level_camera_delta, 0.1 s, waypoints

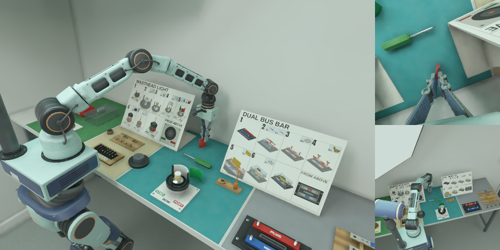R 121 655 1038, 0 100 0, -74 0 68, 4. Base. Camera 712, 2 49 87, 100 -4 0

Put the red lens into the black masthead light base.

R500495500499502500496 B500500500
